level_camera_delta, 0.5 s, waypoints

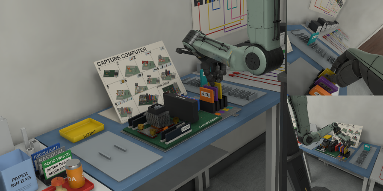R 248 565 1555, 6 100 6, 73 -8 67, 5, tips 19 44 149, 30 69 149, 8 68 149, -13 52 67. Base. Camera 1493, -4 36 93, 99 11 0

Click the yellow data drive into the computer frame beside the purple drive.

R500504500501501500495t500501500i500499500m500499500r500500500 B500500500
